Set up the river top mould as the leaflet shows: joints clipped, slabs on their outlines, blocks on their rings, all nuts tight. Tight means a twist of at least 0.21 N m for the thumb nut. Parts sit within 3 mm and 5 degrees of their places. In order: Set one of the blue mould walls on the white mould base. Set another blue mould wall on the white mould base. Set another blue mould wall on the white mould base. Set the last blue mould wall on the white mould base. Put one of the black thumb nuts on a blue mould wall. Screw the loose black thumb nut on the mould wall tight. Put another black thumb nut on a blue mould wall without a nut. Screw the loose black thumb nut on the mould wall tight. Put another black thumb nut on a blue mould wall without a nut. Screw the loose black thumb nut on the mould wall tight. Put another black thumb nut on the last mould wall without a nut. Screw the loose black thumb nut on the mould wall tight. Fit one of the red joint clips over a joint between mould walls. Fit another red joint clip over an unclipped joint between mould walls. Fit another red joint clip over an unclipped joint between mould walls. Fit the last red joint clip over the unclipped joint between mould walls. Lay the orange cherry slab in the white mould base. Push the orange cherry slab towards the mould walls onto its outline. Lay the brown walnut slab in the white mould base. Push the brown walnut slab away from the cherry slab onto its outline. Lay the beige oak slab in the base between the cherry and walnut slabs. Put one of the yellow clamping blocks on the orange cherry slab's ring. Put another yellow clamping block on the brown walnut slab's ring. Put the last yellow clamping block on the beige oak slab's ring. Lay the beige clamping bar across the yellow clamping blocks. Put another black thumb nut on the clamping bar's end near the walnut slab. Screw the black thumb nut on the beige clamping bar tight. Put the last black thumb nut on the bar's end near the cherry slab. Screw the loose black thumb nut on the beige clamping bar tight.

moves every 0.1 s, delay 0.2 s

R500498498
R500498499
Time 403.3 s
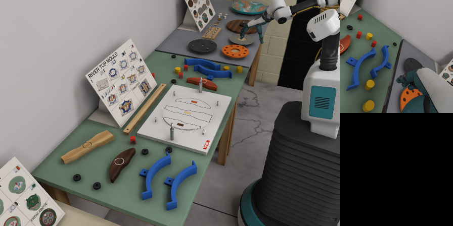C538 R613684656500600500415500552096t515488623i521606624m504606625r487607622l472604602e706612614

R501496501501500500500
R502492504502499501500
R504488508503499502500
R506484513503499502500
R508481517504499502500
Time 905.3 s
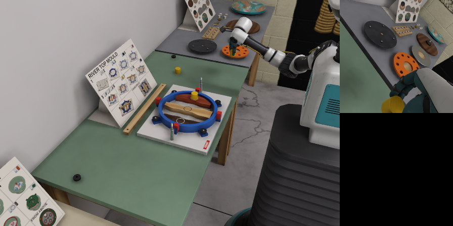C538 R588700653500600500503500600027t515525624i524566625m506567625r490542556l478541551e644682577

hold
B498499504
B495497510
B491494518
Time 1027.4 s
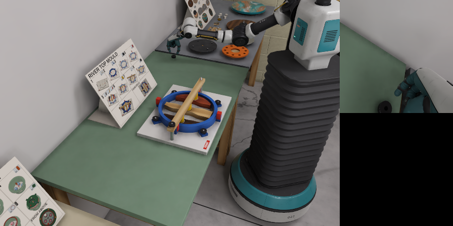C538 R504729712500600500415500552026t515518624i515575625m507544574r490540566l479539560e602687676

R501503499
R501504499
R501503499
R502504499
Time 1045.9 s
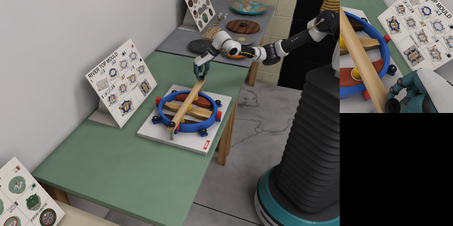C538 R538710601500600500401500488008t504529624i526559626m506545570r490541562l478540556e634693627

Rt512512497i495490496
Rt510513496i496489496
Rt504500499i496501499
Rt502498499i498503499
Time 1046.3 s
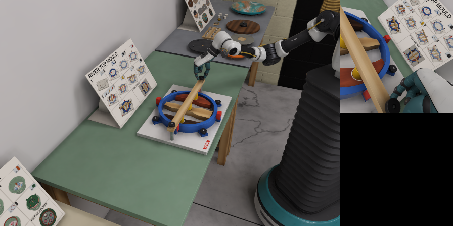C538 R538711601500600500401500488013t512526625i517563626m506545570r490541562l478540556e634693627

Rt501496500i499505500
Rt499497500i502504500
Rt493499500i508501500
R501499500t487504500i513496500
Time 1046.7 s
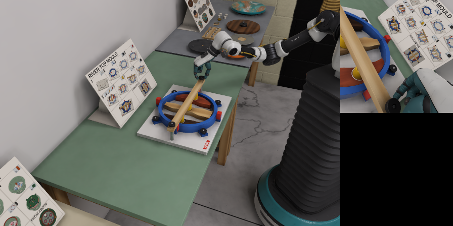C538 R538710601500600500401500488018t514523624i515567625m506545570r490541562l478540556e634693627

Rt485508500i514493500
Rt491509500i509492500
Rt499510500i501491499
Rt507512499i494488497
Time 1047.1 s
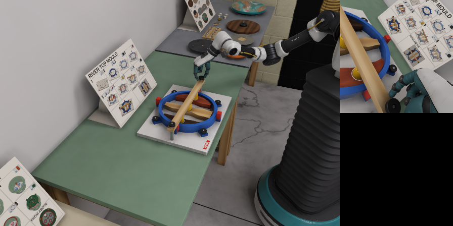C538 R538711601500600500401500488012t500527624i530563625m506545570r490541562l478540556e634693627

Rt510512498i492487496
Rt511508499i494491497
Rt511507499i495492497
Rt512507499i495492497
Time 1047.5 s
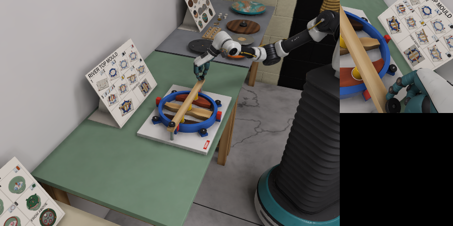C538 R538711601500600500401500488003t500533624i529557625m506545570r490541562l478540556e634693627

Rt512508498i494492496
Rt513509498i493492496
Rt513510497i493491496
Rt513511497i494490496
